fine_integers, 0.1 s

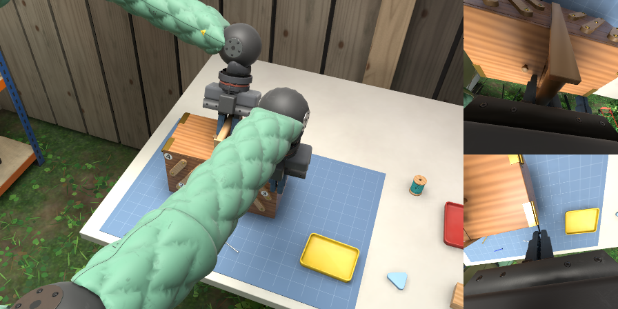R 943 -21 149, 5 7 -100, 83 -55 0, 4. L 871 110 164, -24 -36 -90, 83 -55 0, 16. Camera 690 -604 880, 18 68 -71, 97 -26 0
94299,-2132,14859,-27293,-14640,-1228,357,87108,11048,16450,25354,13578,-5691,1554

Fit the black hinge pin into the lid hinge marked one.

94853,-1276,14793,-27293,-14639,-1210,1357,87003,11063,16073,25292,13529,-5890,0
